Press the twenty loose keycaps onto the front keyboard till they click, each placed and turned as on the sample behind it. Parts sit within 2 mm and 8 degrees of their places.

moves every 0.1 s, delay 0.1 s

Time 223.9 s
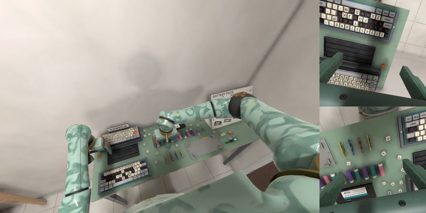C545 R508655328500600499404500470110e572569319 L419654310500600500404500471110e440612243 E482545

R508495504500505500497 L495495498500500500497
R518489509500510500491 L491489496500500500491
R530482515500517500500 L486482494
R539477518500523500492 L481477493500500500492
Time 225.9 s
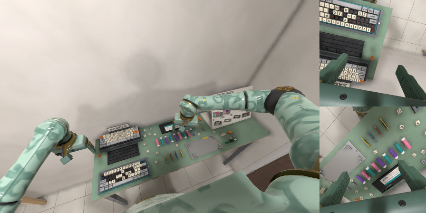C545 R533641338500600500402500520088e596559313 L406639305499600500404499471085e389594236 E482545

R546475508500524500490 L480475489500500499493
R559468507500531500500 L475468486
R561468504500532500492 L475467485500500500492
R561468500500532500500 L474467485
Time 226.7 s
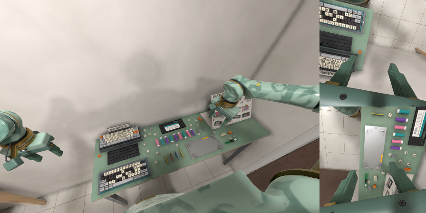C545 R576617338499600501446499584055e623545289 L387617295500600500404500471054e372575226 E482545

R557468481499532500492 L477469481500500500493
R556468478500531500500 L478469480
R554468474500531499492 L478468480499500500492
R552468470499532499500 L479468479
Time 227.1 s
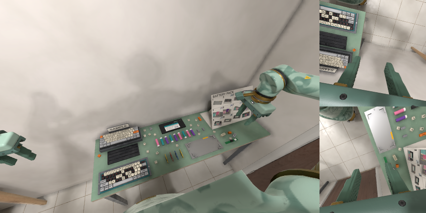C545 R600604330499600501488499599039e632537269 L378604287500600500404500471039e366565218 E482545

R550468468499531500494e505489451 L480469478500500500494
R545470468500529500500e502492453 L483472479
R538474468500526500497e499493459 L485475481500500499497
R528480474499520500500e498494470 L488480486
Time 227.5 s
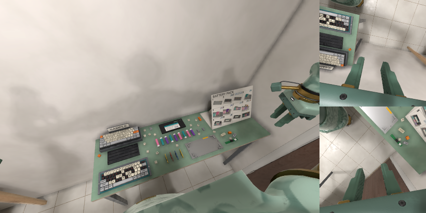C545 R619591317499600501531499595030e634532248 L370591279500600501404500471030e363552209 E482545

R519486482499513499500 L491487490
R510493492499507499500 L495493496
hold
L500500500
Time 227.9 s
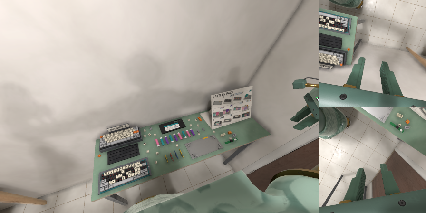C545 R626586310500600500547500588030e633530238 L367586275500600501404501471030e363546205 E482545

hold
hold
R500501499 L500502499
R500505500e499496500 L500505500e500505501
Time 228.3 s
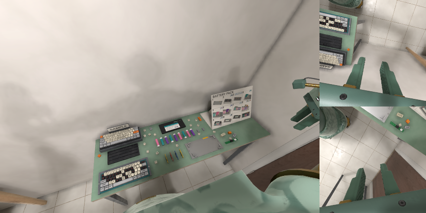C545 R626587310500600500547500588030e633530238 L367587275500600500404501471030e363546204 E482545

R500509501e498495501 L500509500e500509501
R500512500e497498501 L500512500e499511501
R500515500e497503500 L500515500e499513500
R500519499e497507501 L500519500e499516500
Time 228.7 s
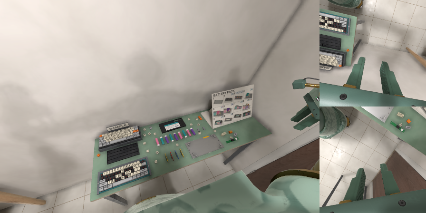C545 R626586310500600500547500588030e632524238 L367586275500600500404500471030e363545204 E482545

R500522500e497509501 L500522500e500518500
R500525500e497511502 L500525500e500519500
R500526500e497512502 L500527500e500519499
R500525500e497513502 L500526500e500519500
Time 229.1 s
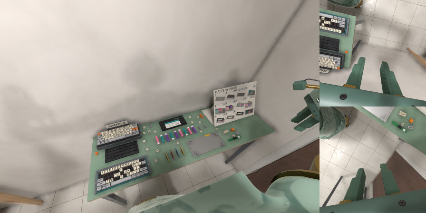C545 R626588309500600500547500588030e631519238 L367588274500600500404500471030e363544203 E482545

R500522500e497513502 L500522500e499519500
R500521500e497514502 L500520500e499518501
R500521500e497515501 L500520499499500500500e499518501
R500521500e497515501 L500521499e499519501
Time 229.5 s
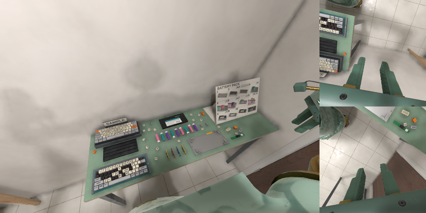C545 R626588308500600500547500588030e630516238 L368588273500600500404500471030e363542202 E482545

R500521500e497515502 L500522500e500519500
R500521500e497514502 L500522500e500518499
R500520500e497514502 L500520500e500516499
R500520499e497514502 L500519500e500516499
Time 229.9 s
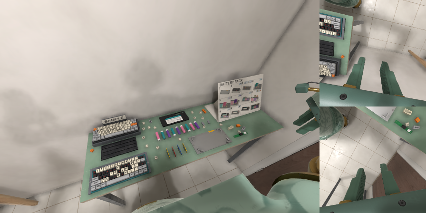C545 R627588307500600500547500588030e629514237 L368588271500600499404500471030e363542200 E482545

R500518499e497514502 L500518500e500515500
R500518500e497513502 L500519500e500514499
R500517500e496513502 L499518500e500514499
R500518500e496514502 L500519500e500515499
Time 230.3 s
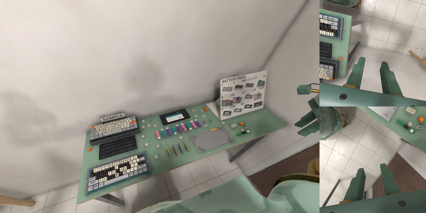C545 R627588305500600500547500588030e628511236 L369589270500600499404500471030e363540198 E482545

R500519500e496514503 L500519500e500515500
R500521500e496514503 L500520500e500515499
R500521500e496515503 L500520500e500514499
R500520500499500500500e496515503 L500520500e500513499
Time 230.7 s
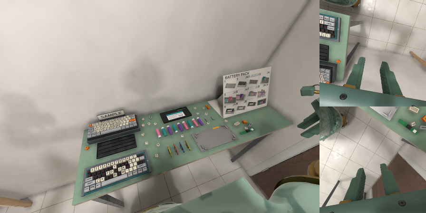C545 R628588303500600500547500588030e627509235 L369588268500600499404500471030e364538196 E482545

R500520500e495515503 L500520499e500513499
R500521500e495516502 L500522500e500514500
R500522499e495516502 L500523500e500513500
R500521499e495515502 L500522500e500511500
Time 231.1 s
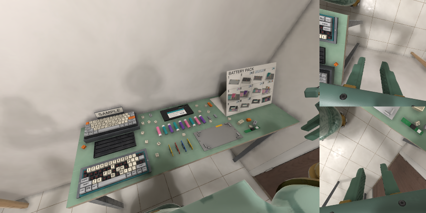C545 R629588300500600499547501588030e626506233 L370588265500600499404500471030e365534193 E482545

R500520500e494514502 L500519500e501510500
R500522500e494515503 L500521499e501510500
R500522500e494516503 L500523500e501510500
R500521500e494516503 L500522500e501509501
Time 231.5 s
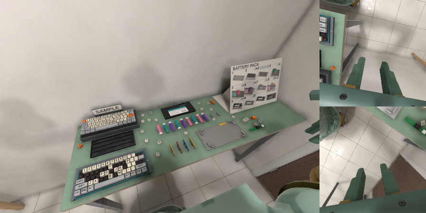C545 R630588297500600499547501588030e625503232 L371588262500600499404500471030e366529190 E482545

R500521500e494515503 L500521500e502507501
R500521500e493514503 L500520500e502506501
R500521500e493514503 L500520500e503506502
R500521499e493515503 L500521499e503506502
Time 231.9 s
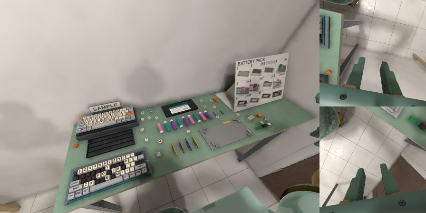C545 R631587294500600499547501588030e624500230 L372588259500600499404500471030e368523187 E482545

R501520499e493514503 L500521499e503506502
R500520499e492513504 L500519499e504505502
R500519500e491513504 L500518500e505504503
R500518500e490514503 L500518500e506503503
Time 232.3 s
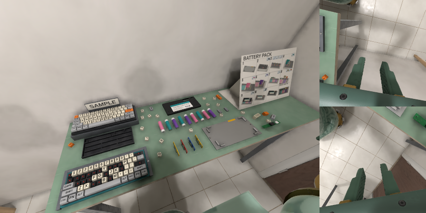C545 R632587290500600499547501588030e622497228 L373587255500600499404500471030e370516184 E482545

R500515500e490513502 L500516500e507502503
R500512499501499500500e492508503 L500511499e506499502
R501508499e494503503 L501507499e505496502
Re497499503 Le504494502
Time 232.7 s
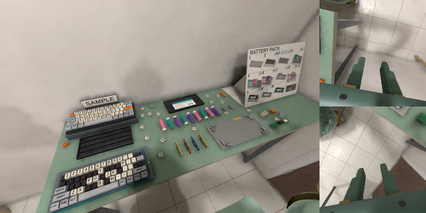C545 R633585286500600500547500588030e619494225 L374585251500600500404500471030e374509182 E482545

hold
hold
L500501499
hold
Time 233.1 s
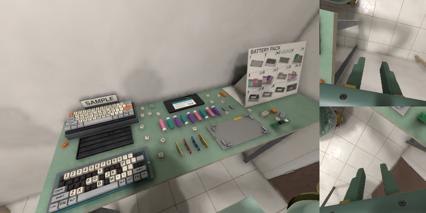C545 R633585286500600500547500588030e618493225 L375585251500600500404500471030e375507182 E482545

hold
E497508
E489529
E479552
E475562
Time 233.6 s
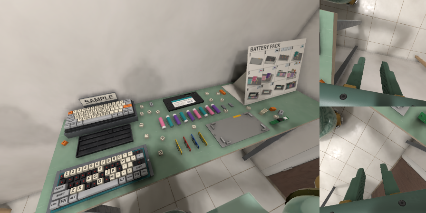C547 R633584288500600500546500589030e618492227 L374584249500600500405500470030e376506181 E482547

E480549
hold
hold
hold
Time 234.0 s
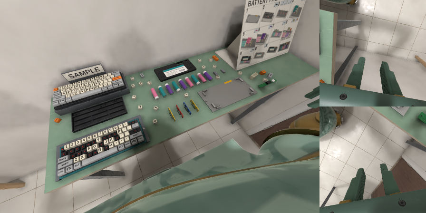C559 R627580303500600500538500593030e618488241 L373580242500600500408500461030e381502174 E476560

hold
hold
hold
L505505504501502501493
L511509509501505501500
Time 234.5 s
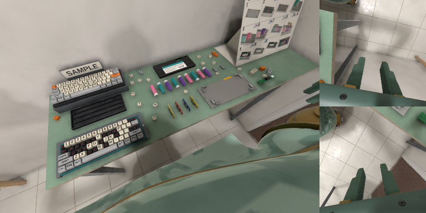C560 R627580303500600500537500593030e618488242 L373580242500600500408500461030e381502174 E476560

L521509516500508500500
L531506522500510500500
L536505526500510500500
L537504526501510500500e485512531
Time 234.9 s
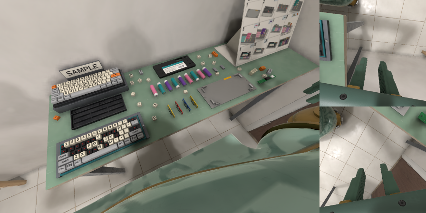C560 R627580303500600500537500593030e618488242 L385584250500600500403499475023e374509182 E476560

L534510525501510500500e490497538
L530519522501510500500e493491541
L522524516501508500500e495496536
L512523509501506499500e496502523
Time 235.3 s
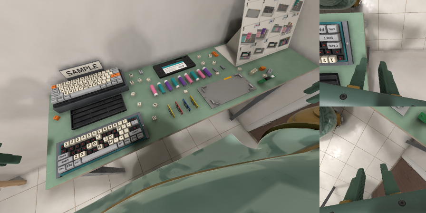C560 R627580303500600500537500593030e618488242 L397590258499600500401499487023e372507194 E476560

L504515503e497506509
L500507501
L500501500
hold
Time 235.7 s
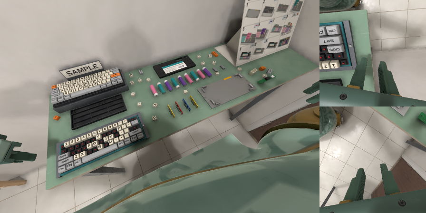C560 R627580303500600500537500593030e618488242 L399595260500600500400500491023e370508201 E476560

L500500499500501500500
L499503505500502500500
L497507513500504500500
L495507527500508500500
L493505540500512500500
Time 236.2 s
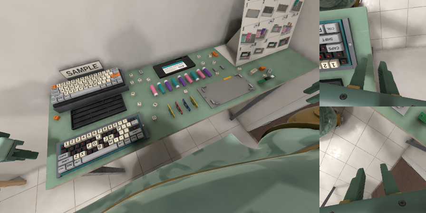C560 R627580303500600500537500593030e618488242 L398597262500600500400500494023e370508204 E476560

L492502552499514500500e506495551
L492500560500515500500
L492502561500515499500
L492505557501514500500
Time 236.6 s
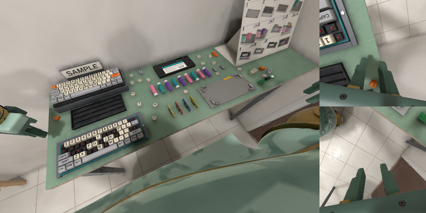C560 R627580303500600500537500593030e618488242 L395599286500600499401500515023e375506230 E476560

L494510543501511500500
L496515526501508500500
L497513511
L498506503
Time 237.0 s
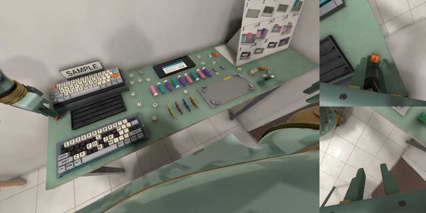C560 R627580303500600500537500593030e618488242 L394604301501600498404501529023e378511241 E476560

hold
hold
L500501500
L500508500
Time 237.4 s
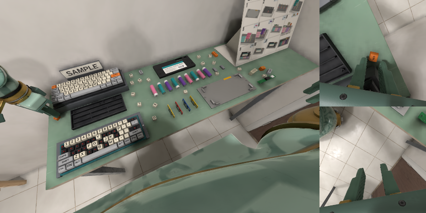C560 R627580303500600500537500593030e618488242 L393605301501600499404501530023e378511242 E476560

L500515500
L500513500
L500507499
hold
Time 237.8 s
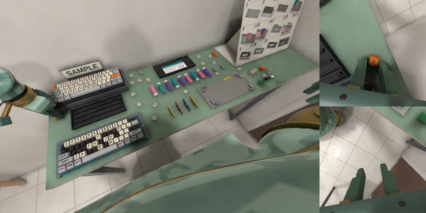C560 R627580303500600500537500593030e618488242 L393609302501600499404501529023e378514243 E476560

L500500499
L500500500
L500500500500501500491
hold
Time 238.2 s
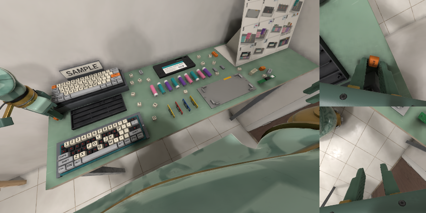C560 R627580303500600500537500593030e618488242 L393610301501600499404501529023e378514243 E476560

L500499500500500500500
hold
L500500500500500500495
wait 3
L501490498e498496494
L504480494500502500500e497491489
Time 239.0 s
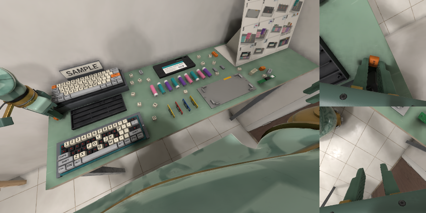C560 R627580303500600500537500593030e618488242 L393610302501600499405501530017e378514243 E476560

L512473483500511500500
L520474472500522500500
L529483460500533500500
L535492453499540500500e490498470
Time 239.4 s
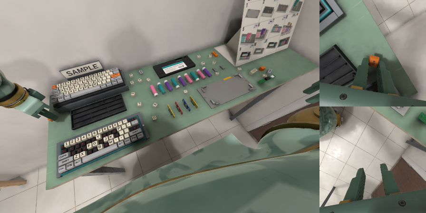C560 R627580303500600500537500593030e618488242 L398601295500600500410500544017e376509236 E476560

L535499451499541500500e490505473
L531501456499537500500e493506480
L524504467499527500500e495505488
L516505478499517500500
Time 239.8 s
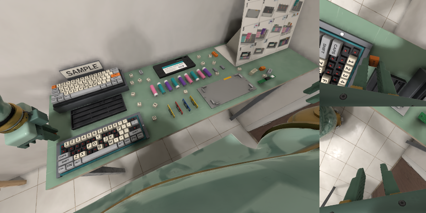C560 R627580303500600500537500593030e618488242 L411598276500600500447500585017e372509225 E476560

L508504489499508499500
L503501496
L501500499
hold
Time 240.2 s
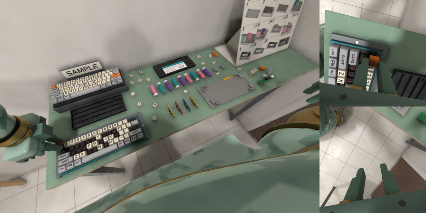C560 R627580303500600500537500593030e618488242 L415600270501600499461502592017e371511223 E476560

hold
L501503500
L502506500
L501506500
L500504500500500500510
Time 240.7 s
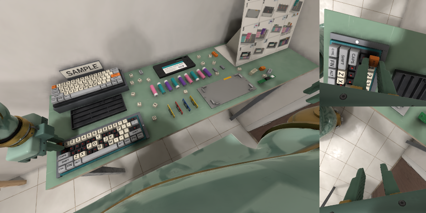C560 R627580303500600500537500593030e618488242 L416601270501600498461502592017e371511224 E476560

L500502500501500500505
L500500499
L497495498500500500500
L494492497500500500478
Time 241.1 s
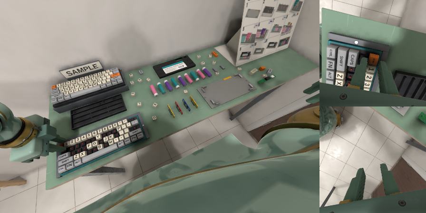C560 R627580303500600500537500593030e618488242 L416602270501600499461501592022e371512224 E476560

hold
L498500498
L500503500
L500505500
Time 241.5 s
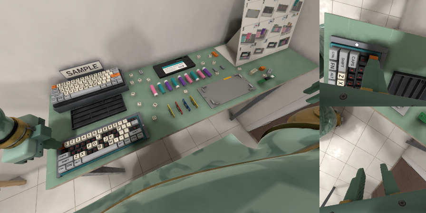C560 R627580303500600500537500593030e618488242 L414601269501600499461501592000e371511222 E476560

L500508500
L500511499
L500510499
L500510499499500500500
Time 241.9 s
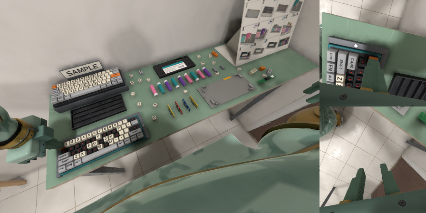C560 R627580304500600500537500593030e618488242 L414602270500600500461500592000e370512223 E476560

hold
hold
hold
hold
hold
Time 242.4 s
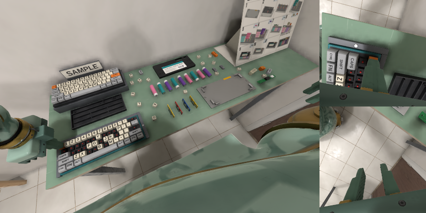C560 R627580304500600500537500593030e618488242 L414602270500600499461501592000e371512224 E476560

hold
hold
hold
R495508503500502500493 L500503499
R492516504500504500500 L500497499
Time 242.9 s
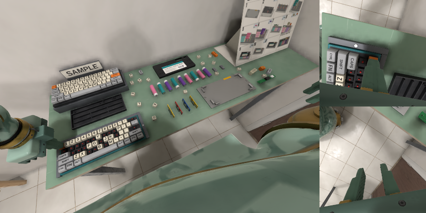C560 R627581304500600500538500593030e618489243 L414602270500600499461501592000e371511223 E476560

R494513503e511517500 L500496500
Re515527487
Re516533483 L501498499
Re514534485
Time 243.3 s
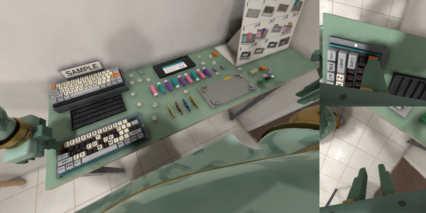C560 R625585304500600500540500591023e622494241 L414601269500600499461501592000e371511223 E476560

Re513535487
Re512536489
Re510536491
Re508536494
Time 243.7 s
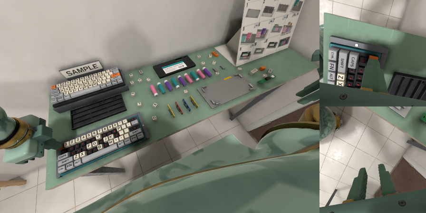C560 R625585304500600500540500592023e628509235 L414601269500600499461501592000e371511223 E476560

R500500500499501500500e507537495
Re506536497
Re504534499
R492503503500502500500e503530505 L499493499500500500530
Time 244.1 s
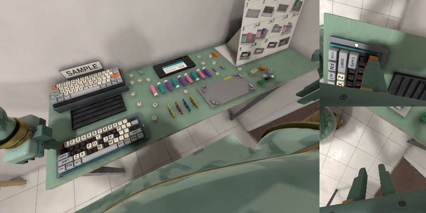C560 R625585304500600500541500591023e631528233 L414601269500600499461501592000e371511223 E476560

R475509512500505500500e505522516 L496480497
R458511521500508500500e507515531 L487471491e497496468
R447507527500510500500e507511544 L474470480e494507448
R441502527500511500500e504509552 L461477471e492525432
